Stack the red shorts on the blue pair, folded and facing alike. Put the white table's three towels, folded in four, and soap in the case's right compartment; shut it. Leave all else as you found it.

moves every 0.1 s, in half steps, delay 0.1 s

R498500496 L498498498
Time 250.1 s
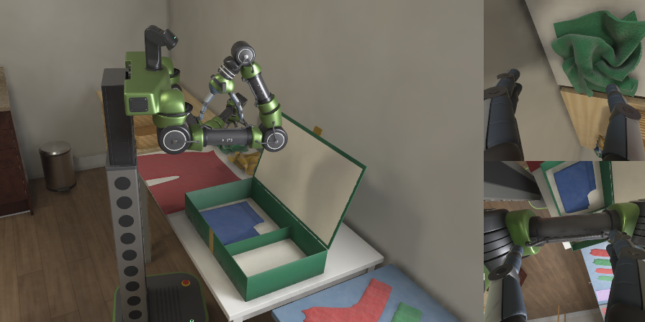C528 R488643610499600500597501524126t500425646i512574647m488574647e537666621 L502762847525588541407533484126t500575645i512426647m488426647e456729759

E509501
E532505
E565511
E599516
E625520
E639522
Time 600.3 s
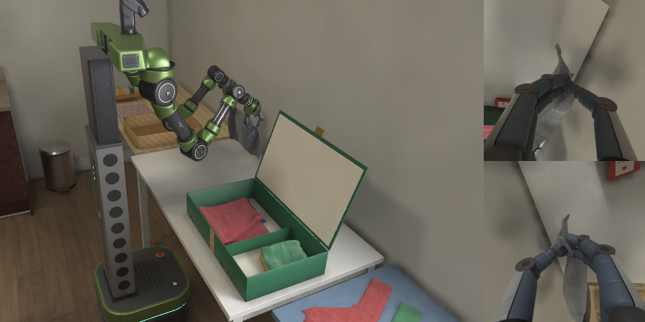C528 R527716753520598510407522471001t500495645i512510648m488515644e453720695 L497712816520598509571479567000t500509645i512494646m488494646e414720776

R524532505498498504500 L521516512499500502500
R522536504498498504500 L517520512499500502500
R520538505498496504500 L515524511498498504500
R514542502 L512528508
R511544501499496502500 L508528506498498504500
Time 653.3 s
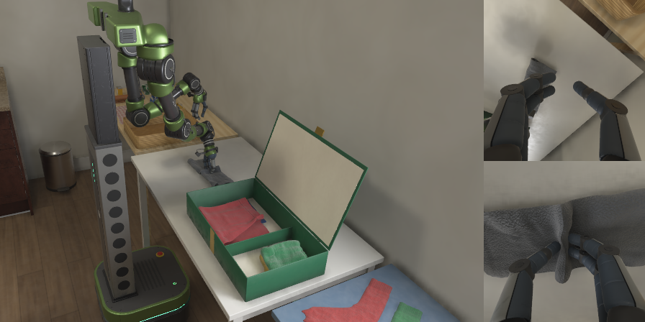C528 R468788764500600500447500585010t500485646i512514647m488511648e434699703 L449730820500600500557500583027t500522645i512479646m488479647e374710762

Rt500518492i500485495m500487494
Rt500528485i500477490m500479489
Rt500530482i500476488m500476487
Ri500477489m500477488
hold
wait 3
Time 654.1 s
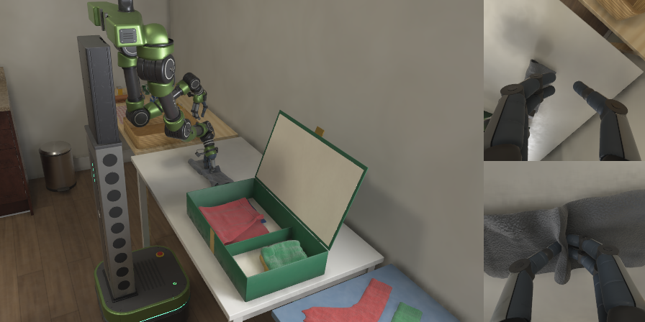C528 R468788764500600500447500585005t500488645i512511646m488509646e434699703 L449730820500600500557500583027t500522645i512479646m488479647e374710762

R499504497
hold
hold
L499498497
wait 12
R500490496503498499500 Lt500509500i500491500m500492500
R500476496503494497500 Lt500517500i500483500m500483500
R501464494505492498500 Lt500524500i500476500m500476500
R501458494505492498500 Lt500527500i500473500m500472500
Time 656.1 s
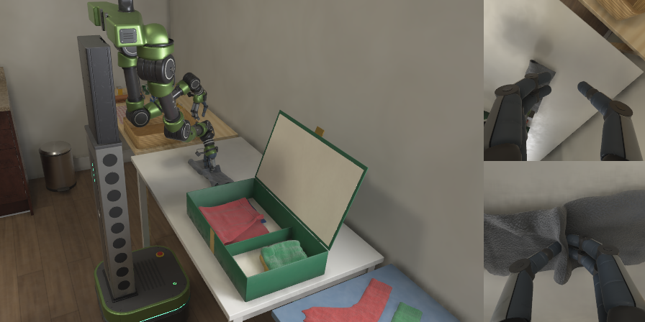C528 R468787764501600501445500584004t500489644i512511646m488509646e434700702 L449730820500600500557500583047t500533646i512469647m488469647e374710762

R501454494505492498500 Lt500528500i500471500m500471500
R501454494505492498500
R501452494505492498500
R501452494505492498500 Lm500496499
R501452494505490498500
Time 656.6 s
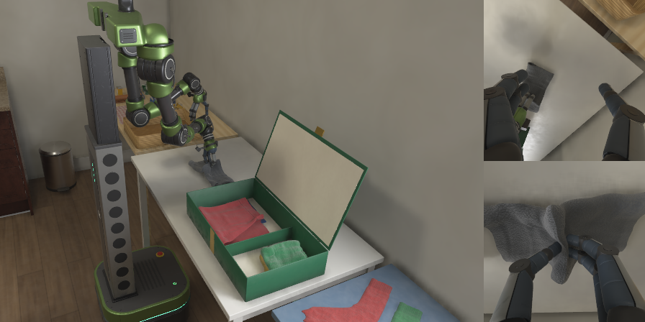C528 R469777763501600505441497580004t500489644i512511646m488509646e432703695 L449730820500600500557500583110t500564646i512437647m488437647e374710762

R503450495504490495500
R503450495504488495500t500528484
R503448493504486495500
R504446491506484496500
R505444489506482496500
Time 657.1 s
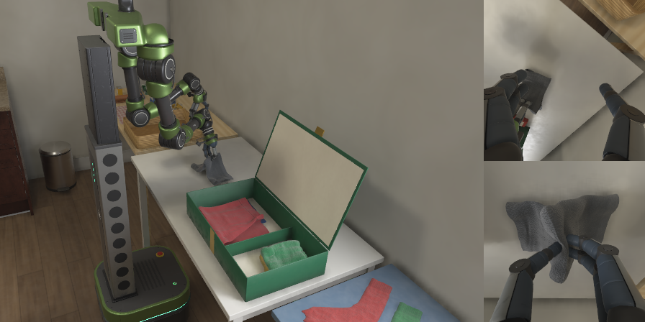C528 R469767762503600509434496575004t500489644i512511646m488509646e430705689 L449730820500600500557500583111t500565646i512436647m488436647e374710762

R505442489507482494500
R505440489507482494500
R506440487507482494500
R507438485507480494500
R508440484507480494500
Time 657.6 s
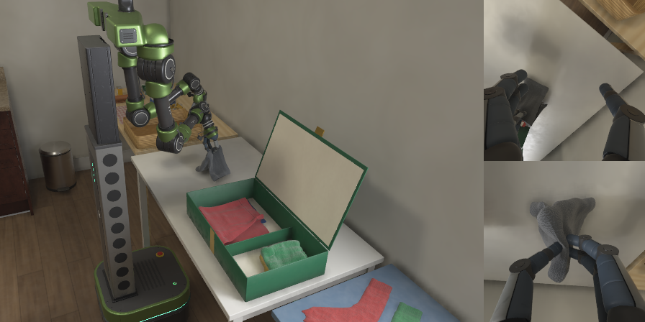C528 R471755761505599514425494566004t500489644i512511646m488509646e428707683 L449730820500600500557500583111t500565646i512436647m488436647e374710762

R510440483507480494500
R509444480504482495500 L500498496
R511444476501484494500
R512444468498486495500 L502500492500502500500
R515444463498488495500 L502500490
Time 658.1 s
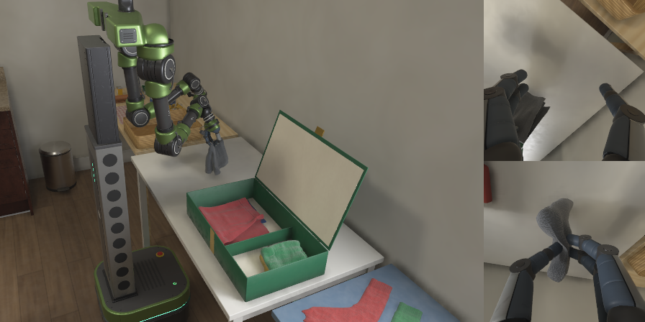C528 R473743757507598518417495555003t500490644i512511646m488509646e427708678 L450730819500600500557500582111t500565646i512436647m488436647e374710762

R518444456498488495500 L504502486
R521444450498488495500 L505502485502502501500
R524446443496488494500 L507502481502504501500
R528448440496486494500 L507504479
R528450438496486494500 L509504476500504500500
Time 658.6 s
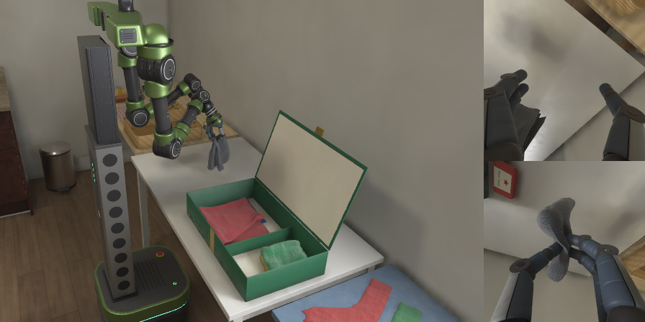C528 R477732748509598517412499548003t500490644i512511646m488509646e426709673 L451730817500600500558500581111t500565646i512436647m488436647e373710761

R527454436496486494500 L510504474
R527458436498488495500 L511504472500504500500
R528464434498490495500 L512506470500504500500
R528466434497494497500 L513508466500506500500
R529468432497500497500 L517508459500508500500
